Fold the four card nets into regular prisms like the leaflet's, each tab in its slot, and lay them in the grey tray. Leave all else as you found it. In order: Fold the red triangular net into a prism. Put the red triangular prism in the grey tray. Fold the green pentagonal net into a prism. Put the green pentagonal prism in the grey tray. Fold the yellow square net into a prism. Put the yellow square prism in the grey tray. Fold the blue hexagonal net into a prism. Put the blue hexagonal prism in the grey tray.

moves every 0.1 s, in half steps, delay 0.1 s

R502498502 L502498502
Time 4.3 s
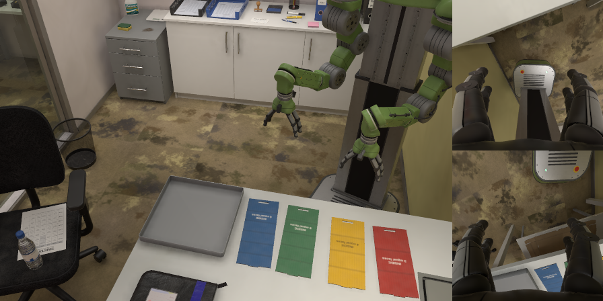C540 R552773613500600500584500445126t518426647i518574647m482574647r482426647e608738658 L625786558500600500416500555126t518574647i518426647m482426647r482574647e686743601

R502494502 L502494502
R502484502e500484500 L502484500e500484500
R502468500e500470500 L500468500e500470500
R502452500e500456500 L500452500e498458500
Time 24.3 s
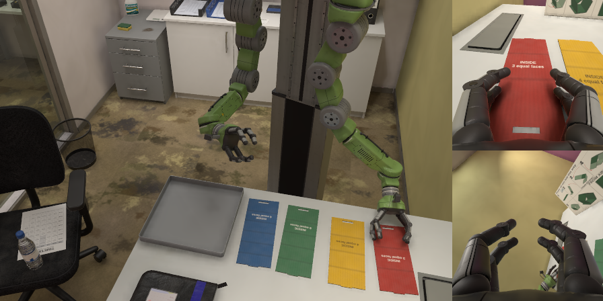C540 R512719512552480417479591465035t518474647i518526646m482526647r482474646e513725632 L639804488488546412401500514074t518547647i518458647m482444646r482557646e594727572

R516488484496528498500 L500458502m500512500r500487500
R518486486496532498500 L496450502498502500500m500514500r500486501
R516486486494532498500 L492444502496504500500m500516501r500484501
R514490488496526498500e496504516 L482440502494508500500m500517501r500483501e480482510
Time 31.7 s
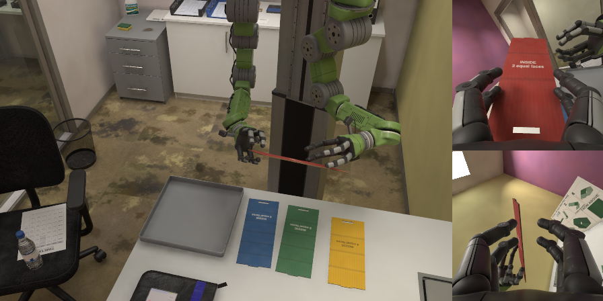C540 R517715505525471407470589465030t518477647i518523646m482523647r482476646e512727639 L564711492408504462469551580084t518550647i518450647m482444646r482557646e587713584

R508486478470492497500t500505500i500495500m500494500r500504500
R511482476472492497500t500505500i500495500m500494500r500504500
R511480472480494498500t500505500i500495500m500494500r500504500
R513478470488496500500t500505500i500495500m500494500r500504500
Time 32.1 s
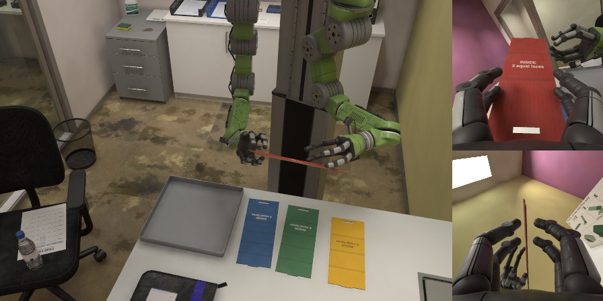C540 R519712500529453416475581447018t518483647i518518646m482516647r482480646e511729628 L564711492408504462469550580084t518550647i518450647m482444646r482557646e587713584

R511482476t500505500i500495500m500494500r500504500
R508486484t500505500i500495500m500494499r500504500
Rt500505500i500495500m500494499r500504500
R502496500t500505500i500495500m500494500r500504500
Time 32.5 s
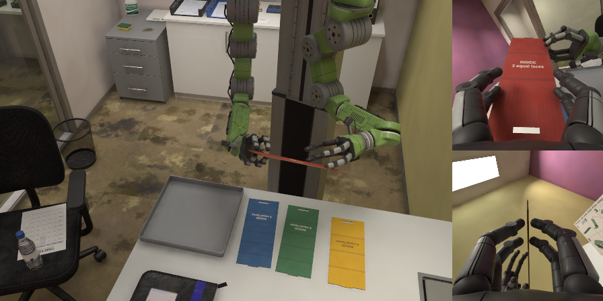C540 R521708495530449419476578442007t518489647i518512647m482510647r482485646e510729622 L564711492408504462469550581084t518550647i518450647m482444646r482557646e587713584

Rt500503500i500495500m500499500r500504500
Rt500500499i500495500r500504500
Rt500499499i500499500m500501499r500504500
Rr500504500
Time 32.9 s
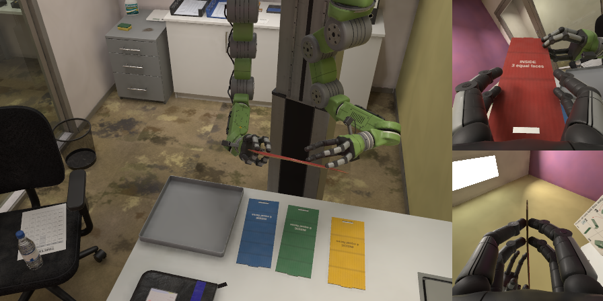C540 R521708495530449419476578442001t518491647i518508647m482508647r482489646e510729621 L564711492408504462469550580084t518550647i518450647m482443646r482556646e587713584

Rt500502499i500498499m500498499r500501500
Rt500511496i500484493m500485494r500513494
Rt500519491i500472484m500473485r500525486
R500498504t500524486i500465477m500466478r500533478
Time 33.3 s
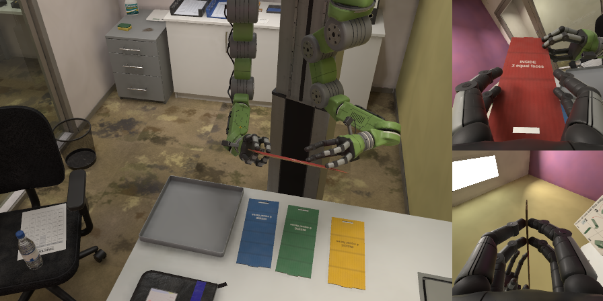C540 R521708495530449419476578442000t518492646i518507647m482507646r482491646e510729621 L564711492408504462469550580084t518550647i518450647m482444646r482557646e587713584

Rr500532479
Ri500467478m500468479
Rr500531480
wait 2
Lt500505500i500495500m500542496r500457496
Lt500511500i500489500m500537499r500462499
Lt500512500i500484499m500531502r500468502
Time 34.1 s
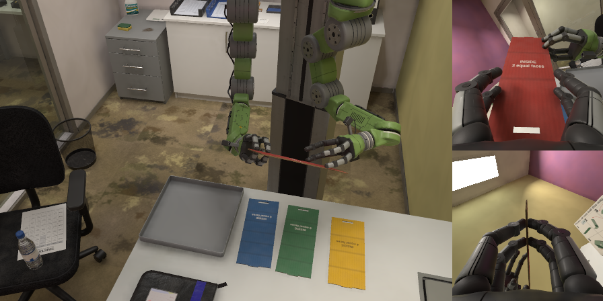C540 R521708495530449419476578442000t518493646i518505646m482505646r482493646e510729622 L564711492408504462469550581088t518552647i518448647m482444647r482557646e587713584

Lt500511501i500485500m500526505r500472505
Lt500508501m500524505r500475505
Lt500508500i500495500m500521504r500478504
Lt500505499m500518502r500481502
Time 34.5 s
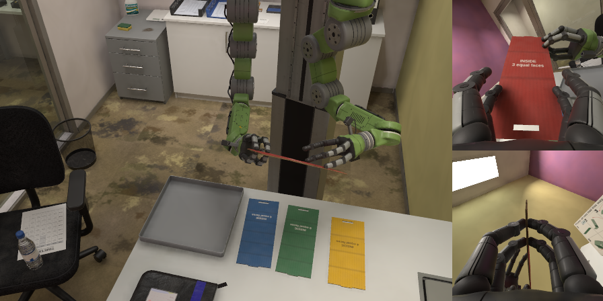C540 R521708495530449419476578442000t519493646i518505646m482505646r482493646e510729621 L564711492408504462469551581119t518566648i518432647m482445651r482555651e587713584

Lt500502499m500515501r500484501
Lm500512501r500487501
Lt500499500m500509501r500490501
Lm500506500r500493500
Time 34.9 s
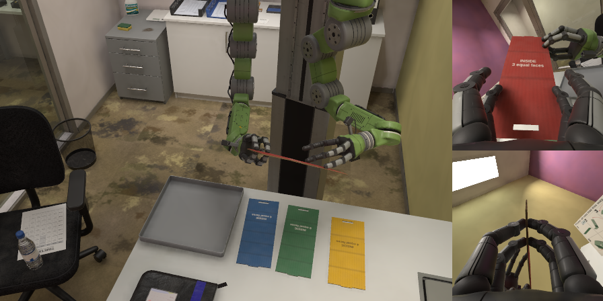C540 R521708495530449419476578442000t518493646i518505646m482505646r482493646e510729622 L564711492408504462469551580123t518569647i518431647m482445651r482555651e587713584

L498494506m500504499r500496500
L500490508m500501499r500499499
L504482514m500497498r500503498
L508478518m500486497r500514497
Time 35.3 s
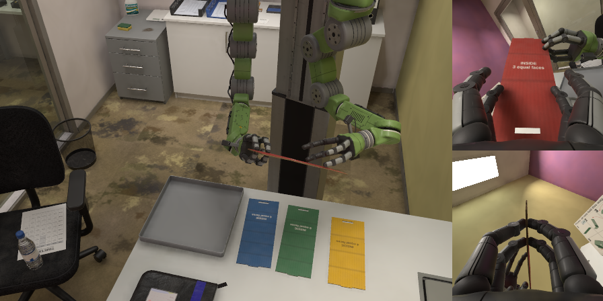C540 R521708495530449419476578442000t518493646i518505646m482505646r482493646e510729622 L564709493408504462469550580122t518569647i518431647m482447650r482553651e586713585

L506482516m500486497r500515497
Lm500489497r500512497
hold
Lm500497499
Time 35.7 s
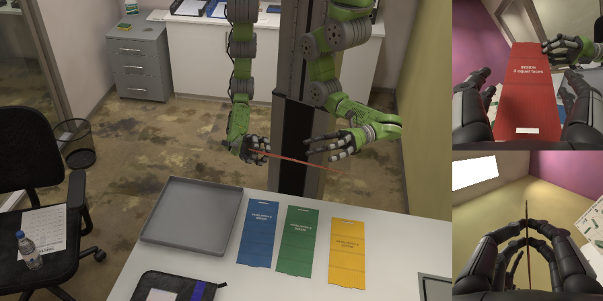C540 R521708495530449419476578442000t518493646i518505646m482505646r482493646e510729622 L565707495408504462469551580122t518569647i518431647m482433647r482567647e585712586

Lt500496500i500501500m500501500r500500499
R492500504502498502500 L498496500494504500500t500489500i500507500m500507500r500493500
R482504504504496504500 L494490500486508502500t500487500i500512500m500512500r500488500
R468508505506492506500 L490488496478510504500i500511500m500511500r500488500
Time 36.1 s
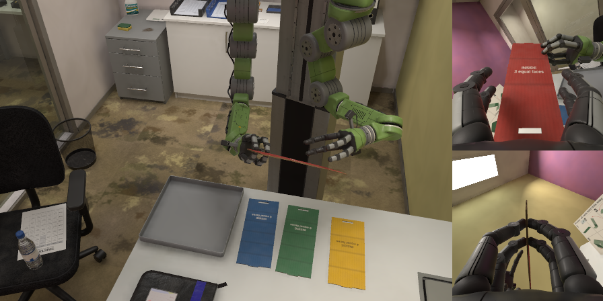C540 R520708495531450419476578443000t518493646i518505646m482505646r482493646e510729622 L565706495407503463470553580111t518562647i518435647m482436647r482565647e586712585

R460510505508488508500 L486490492472512505500t500494500i500511500m500511500r500488500
R454512507510486510500 L484496490468516507500i500511500m500512500r500488500
R454512507512486510500 L484504490466516507500t500497500i500511500m500512500r500488500
R454512505512486510500 L484514490466516507500t500495500i500511500m500511500r500488500
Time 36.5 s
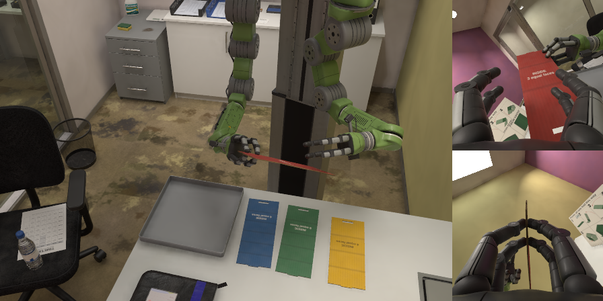C540 R512711496541457419475580445000t518493646i518505646m482505646r482493646e509729620 L562705493404492473475567570089t518554647i518449647m482450647r482550647e589714580

R454512505510488510500 L484520492466516505500t500493500i500512500m500512500r500488500
R454514507510488510500 L482528494466514505500t500491500i500512500m500512500r500488500
R454512507510486510500 L480534496466514505500t500491500i500512500m500512500r500488500
R456512507512486510500 L476540499468516505500t500491500i500510500m500505500r500495500
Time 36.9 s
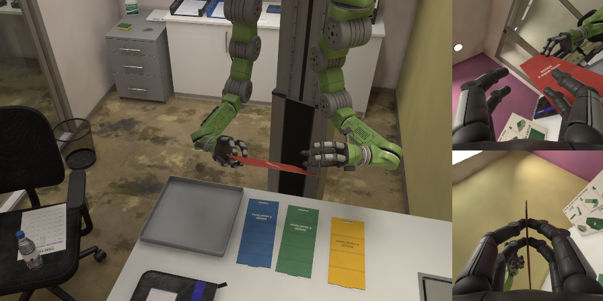C540 R503714497551467421474582449000t518493646i518505646m482505646r482493646e506728616 L558709491402483487479581554067t518545647i518462647m482463647r482536647e593717573

R454510505512488510500t500523486r500530481 L476544501468516505500t500491500i500505500m500505500r500495500
R454510507510488510500 L472550505466516505500t500488500i500504500m500504500r500497500
R454510507510486510500 L470552509466516505500t500496500i500507499m500508499r500492499
R454512507512486510500 L464556513466516505500i500502500m500501500r500499500
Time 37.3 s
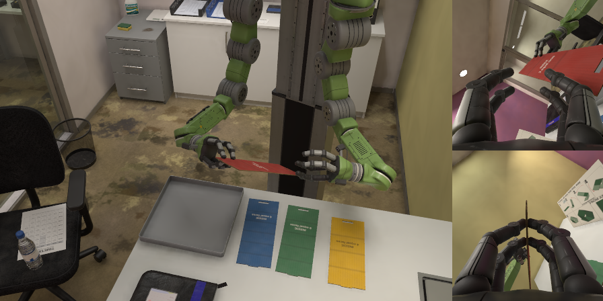C540 R494717498560476424473584453000t518493646i518505646m482505646r482493646e500726610 L553719492403478503480591536048t518533647i518470647m482470647r482530647e595720565

R454512505512486510500 L462558517468514505500t500497500m500501500r500499500
R456512505510486510500 L455558523468514505500t500490498i500510498m500510498r500490498
R456510507510486510500 L451558527466516503500t500499500i500499500m500499500r500501500
R454510507510488512500 L447558531466516503500t500499500m500498500
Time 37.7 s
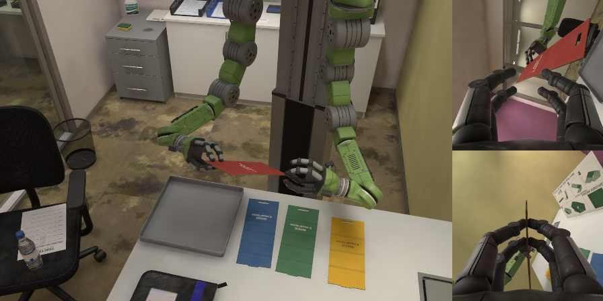C540 R485720498569486429472585456000t518493646i518505646m482505646r482493646e492723603 L544731495405475519478596516036t518527646i518476646m482476646r482524646e595722557

R456510507510488512500 L445554535468514503500
R470508505508490508500 L459538527478510504500
hold
R500498502 L500502504
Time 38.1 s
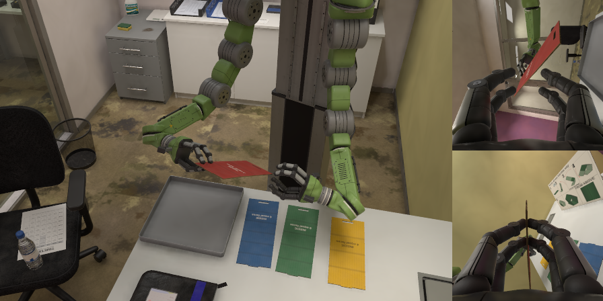C540 R477723499575495434469586459000t518493646i518505646m482505646r482493646e483719598 L535741501408477531476597500041t518529647i518472647m482472646r482529646e593723552

L504498504498500498500
hold
hold
L500498500
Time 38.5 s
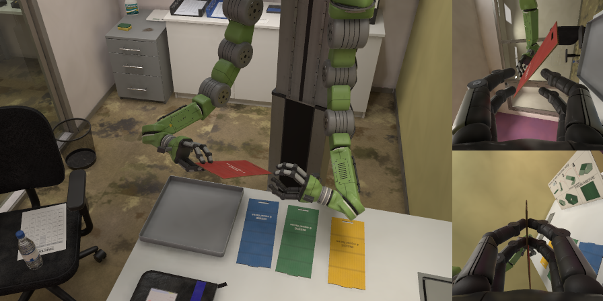C540 R477722499575495434469586459000t518493646i518505646m482505646r482493646e483718597 L535741501408478532477597499041t518529647i518472647m482471646r482529646e593723552

hold
R498500502 L498500502t500498500i500502500m500501500r500499500
R486502504504496504500 L478514518490504502500t500495500i500505500m500505500r500495500
R470508505508492506500 L449534535476510505500
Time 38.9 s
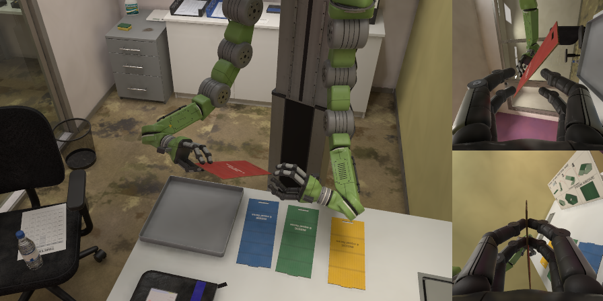C540 R477723499575496434469586460000t518493646i518505646m482505646r482493646e483718597 L534741501408478532477597498040t518528647i518472647m482472646r482528646e593723552

R458510505510488510500 L427542546468516505500t500495500i500505500m500505500
R454514505510486510500 L419542550468516505500t500495500i500505500m500505500r500496500
R460510503510488510500 L423532550468514505500t500495500i500505500m500504500r500496500
R468508505508490508500 L431524547466514505500t500495500i500505500m500504500r500496500
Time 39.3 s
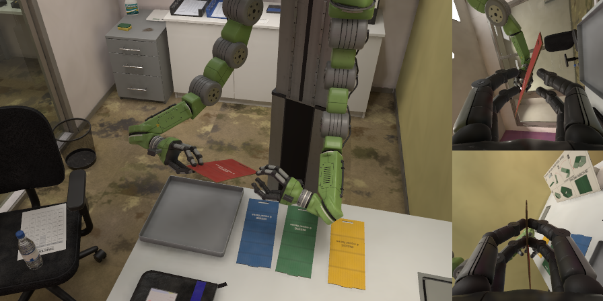C540 R468726500580504440467586462000t518493646i518505646m482505646r482493646e475712592 L519749511413482546471594481027t518521647i518478647m482478646r482523646e589724549

R484502506 L449510535468514503500t500495500i500505500m500504500r500496500
R496498504502498502500 L467500525472512503500t500495500i500505500m500504500r500496500
L480496520482506504500t500495500i500505500m500504500r500496500
L482496516t500495500i500505500m500504500r500496500
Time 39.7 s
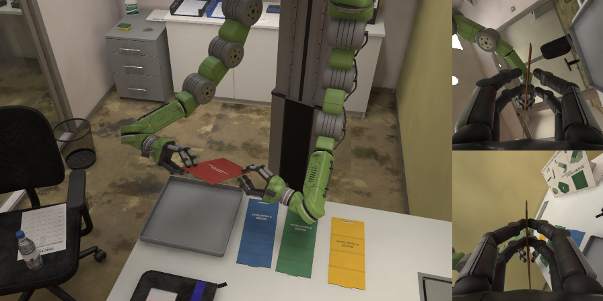C540 R465727500582508443466587464000t518493646i518505646m482505646r482493646e469708588 L510752517418490556466587465016t518515647i518484647m482482646r482518646e584724547

R502498502 L488498512t500495500i500505500m500504500r500496500
L496498506500500498500t500495500i500505500m500504500r500496500
Lt500495500i500505500m500505500r500496500
L502498500t500495500i500505500m500505500r500496500
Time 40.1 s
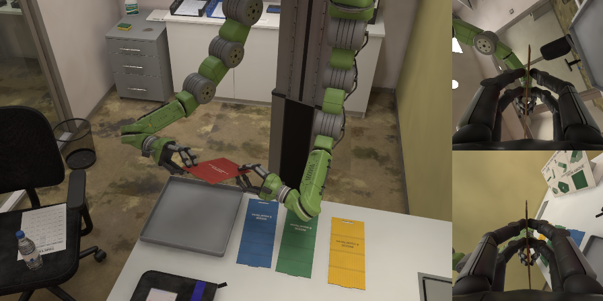C540 R465727500582509443466587464000t518493646i518505646m482505646r482493646e469708588 L507752519418491557466587464004t518509647i518489647m482487646r482514646e584724549

Lt500495500i500505500m500505500r500496500
Lt500500499i500501500m500505500r500495500
R502496502494500504500 L502494502506500496500t500501499m500501500r500495500
R502494502488498510500 L502490502512502492500i500500499r500495500
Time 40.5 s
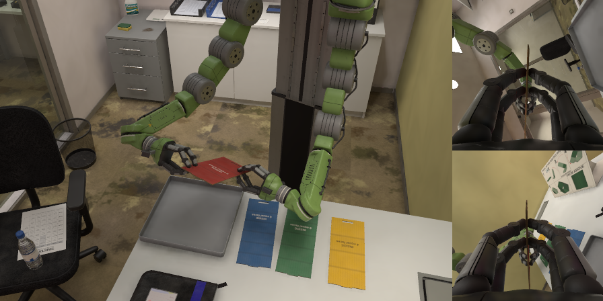C540 R465727500582509443466587464000t518493646i518505646m482505646r482493646e469708588 L507751519418491557466587464001t518508647i518491648m482491647r482509646e584724549

R502490502480498516500 L500486500520502486500i500502499m500501500r500498500
R502486504472496519500 L500482500526504481500t500491496i500513494m500513494r500490495
R504486504468496521500 L500480500532504479500t500482491i500526486m500526486r500479487
R504486504467496523500 L500480500532504479500t500474485i500534478m500536477r500469479
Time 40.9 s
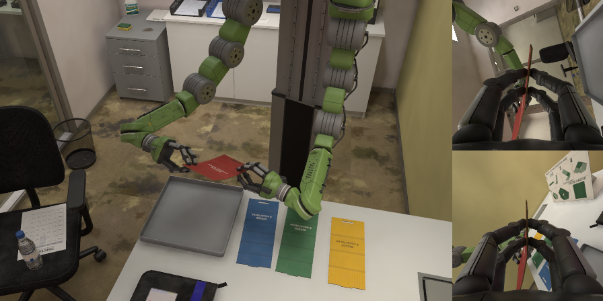C540 R465725501582509443457575450000t519493646i518506646m482505646r482492646e470708588 L507749519418492557476595479000t518509646i518494646m482491647r482506646e584724549

R504488504469496523500 L500482500532504479500i500532479m500534478
R504488506467496523500 L500480498530504479500i500531480r500471481
R504490506467496523500 L500480496533502477500t500476486
R504490508467496523500 L498478496533502477500
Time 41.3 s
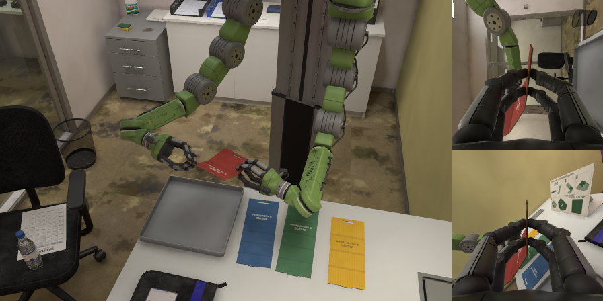C540 R465722501582509443448554434000t519493645i518506646m482505646r482492646e470709589 L507745518418491557490600501000t518508646i518495646m482493646r482505645e584723550

R506492508467496523500 L498480496532504479500
R506492508467496523500 L498480494532504479500
R508492508468496521500 L496480494533502477500
R508494510470496521500 L496480494533502477500
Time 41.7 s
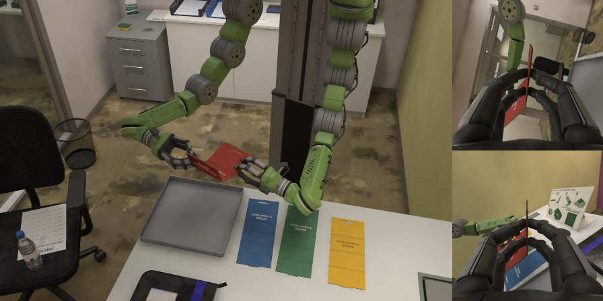C540 R466721502582509443443529423000t519493646i518506646m482505646r482492646e471710590 L506741517418491557506597524000t518508646i518495646m482493646r482505645e584722549

R508496512469496523500 L496480494532502479500
R508496512467496523500 L496480492532504479500
R508498510467496523500 L496482492532504479500
R508500510469496523500 L496482490530502479500
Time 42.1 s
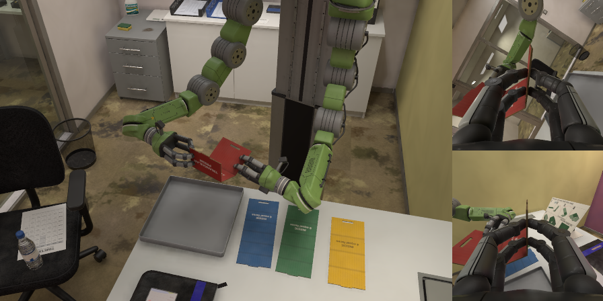C540 R467720504582508443442502418000t519493646i518506646m482505646r482492646e473712592 L505738515418491557522587545000t518508646i518495646m482493646r482505645e584720549

R508502510469496523500 L494482492531502477500
R510502512467494523500 L494484492533502477500
R510502514467494523500 L494484492532504479500
R510502512470496521500 L494486490530504479500
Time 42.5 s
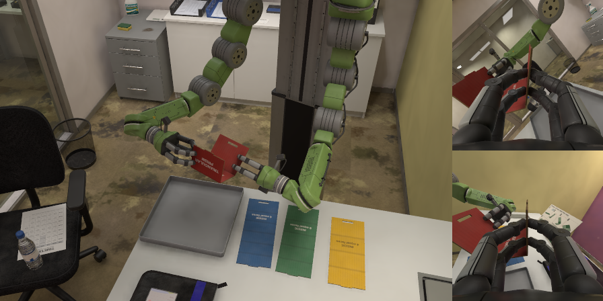C540 R468721506582509443447474419000t519493646i518506646m482505646r482493646e474714594 L504735513418491557536570562000t518508646i518495646m482493646r482506645e583719547

R510504512470496521500 L494486490531502477500
R510506512469496523500 L494488492531502477500
R510508512469496523500e504506502 L494488492530502479500e492480486
R510508512469496523500e506514506 L494488492530504479500
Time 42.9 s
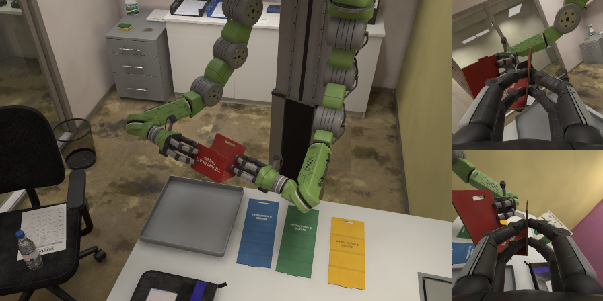C540 R469722508582509443454449427000t519493646i518506646m482505646r482493646e476715595 L503732511418491557547548574000t518508646i518495646m482493646r482506645e582717545

R510508512468496521500e506514506 L494490492533504477500
R510508512468496521500e506512506 L494492492531502477500e494488486
R508506512469496523500e506504506 L494490492530502479500
R510506512469496523500 L494490492530502479500
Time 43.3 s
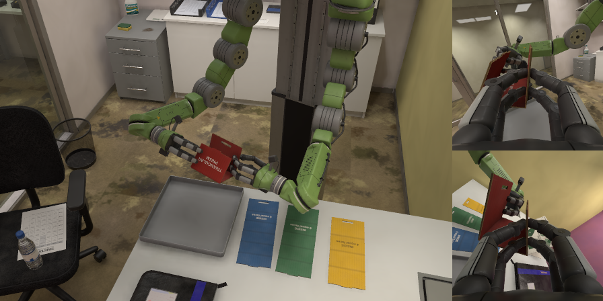C540 R471724510582508443465428440000t519493646i518506646m482505646r482492646e477718597 L502730509418491557554522581000t518508646i518495646m482493646r482506645e581714542

R508502510476496517500 L496494494524502483500
R508498508482498512500i500466477r500529482 L496500494518502486500
R506494508488498510500 L496502496512502492500
R506494506492498508500 L498502498508500494500
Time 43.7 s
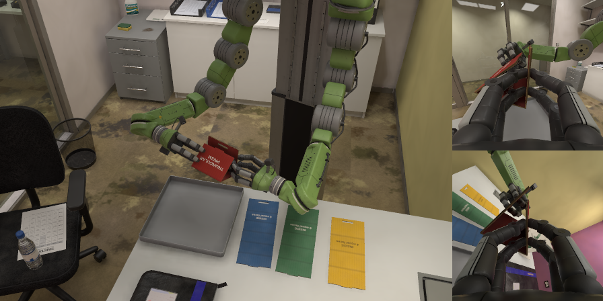C540 R472724512582509443475416452000t518493646i518506646m482505646r482492646e479719599 L500730507418491557557502582000t518508646i518495646m482493646r482505645e580712540

hold
R504498502498500500500 L500500502
L500498502
hold
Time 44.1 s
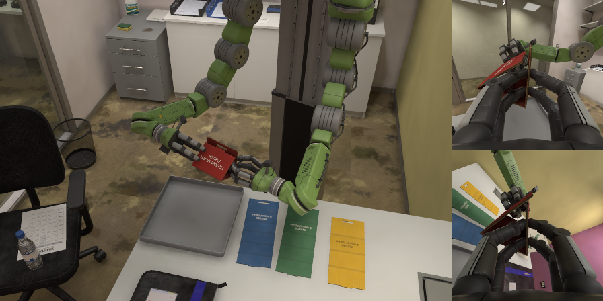C540 R472724512582509443477414454000t518493646i518506646m482505646r482492646e479720599 L500730507418492556557499582000t518508646i518495646m482493646r482506645e580712540

hold
R502498502496500502500
R504500504494500504500 L500498502502500500500
R504498504 L500500502
R504498504498498504500
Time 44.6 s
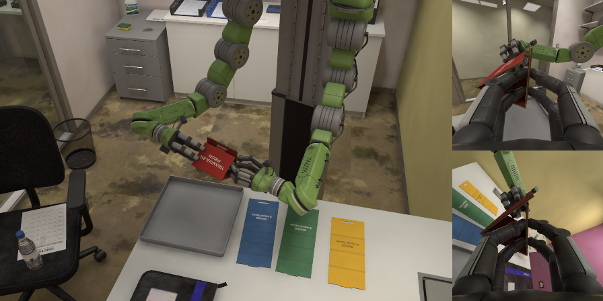C540 R472724512582508443478413456000t518493646i518506646m482505646r482492646e479720599 L500730507418491556557499582000t518508646i518495646m482493646r482505645e580712539

L500500500502502498500
R504496504496500502500
R504496504496500502500 L498500498504500498500
R504496504496500502500 L498502500504500498500
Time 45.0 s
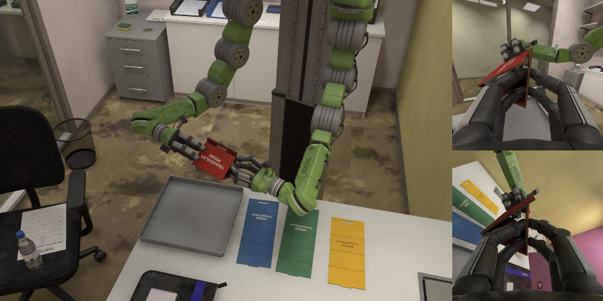C540 R473723513582509443480412457000t518493646i518506646m482505646r482492646e480720600 L500731506418491557557498582000t518508646i518495646m482493646r482506645e579711538

R504496504 L500502500504500498500
R506496504498498502500 L500502500
R504496504498498502500 L500502500502500498500
R504496502 L500500502
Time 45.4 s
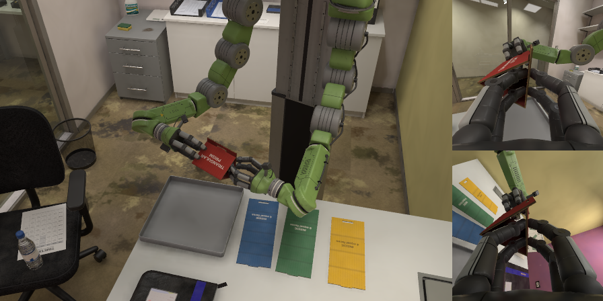C540 R473723513582509443481411458000t518493646i518505646m482505646r482492646e480720600 L499731506418491557557495582000t518508646i518495646m482493646r482505645e579711538

R502498500 L502498502500500500500
R502498500500498498500 L502496504498498500500
hold
R502500502
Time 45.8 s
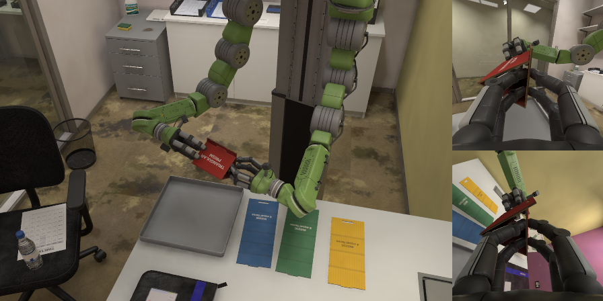C540 R473723513582509443481411458000t518493646i518505646m482505646r482492646e480720600 L499731506418491557557496582000t518508646i518495646m482493646r482506645e579711538

hold
R502500502500500500500
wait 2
Lt500475485i500530480r500471482
hold
Lt500481489i500524486m500526485r500478487
Lt500493497i500509496m500509496r500492496
Lt500501500i500499500m500499500r500501500
Lt500501500
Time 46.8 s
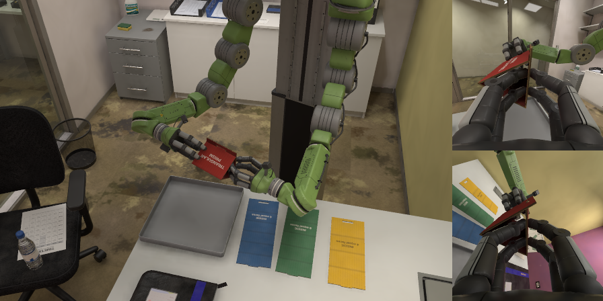C540 R473723513582509443480411458000t518493646i518505646m482505646r482492646e480720600 L500731506418491556557496582000t518509646i518494646m482492646r482507646e579711538

Lt500502500i500498500m500498500r500501500
Lt500502500i500498500m500498500r500502500
Lt500503500i500497500m500497500r500503500
Li500497500m500496500
Lt500500499i500497500
Li500497500
Lt500499500m500497500
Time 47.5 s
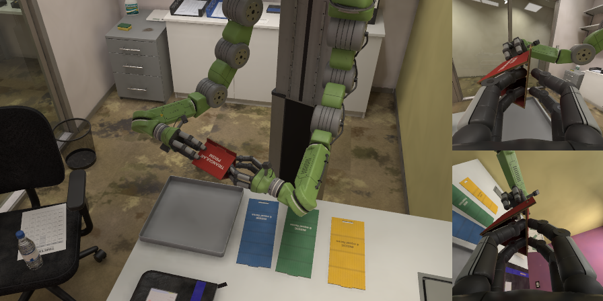C540 R473723513582509443481411458000t518493646i518505646m482505646r482492646e480720600 L500731506418491556557496582006t518513646i518491646m482489646r482510646e579711539

hold
hold
L504500500
L506500498
L518502490
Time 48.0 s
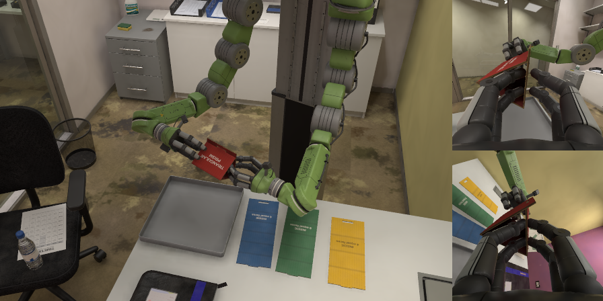C540 R473723513581509443481411458000t518493646i518505646m482505646r482492646e480720600 L500731506418491556557496582006t518512646i518490646m482488646r482511646e579711539

L528502481
L537504475i500498501
L539502475t500501500m500500501r500501500
R502508500504506498500 L530508485502500492500r500502500
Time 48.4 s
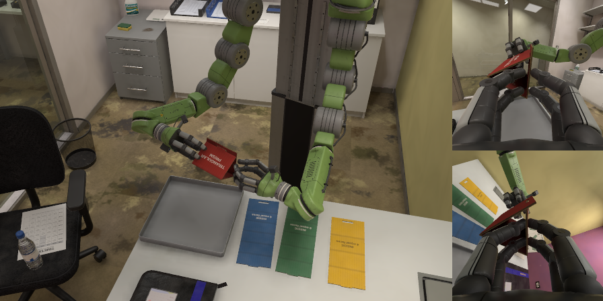C540 R473723513582509443481411458000t518493646i518505646m482505646r482492646e480720600 L505732502418491556557496582008t518512646i518488646m482486646r482511646e580711536

R502522500508514494500 L522512496504500484500i500499500
R502536502512522492500 L522518502509498474500t500501500i500499500r500502501
R502544502514526490500 L526520505511498468500i500499500
R502548500514530488500 L528524505511498466500
